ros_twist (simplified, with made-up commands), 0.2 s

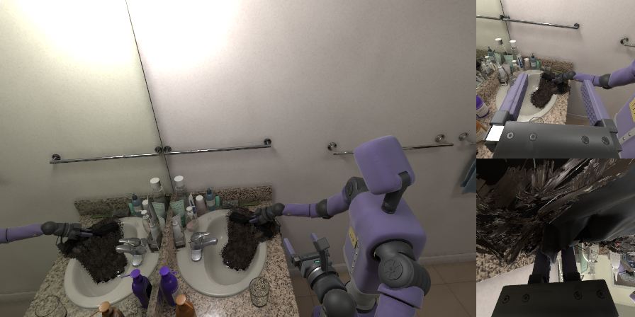R 429 -374 874, 72 -21 -66, 23 97 -6, 13. L 292 115 1342, 29 -95 -7, -95 -29 -8, 68. Camera 409 561 1923, 7 -82 -57, -100 -5 -5

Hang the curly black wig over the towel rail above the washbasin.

right_twist: {linear: {x: 0.000, y: -0.001, z: 0.000}, angular: {x: -0.01, y: -0.01, z: -0.01}}
right_gripper: {position: 0.024}
left_twist: {linear: {x: 0.002, y: 0.000, z: 0.000}, angular: {x: 0.00, y: 0.00, z: 0.00}}
left_gripper: {position: 0.068}
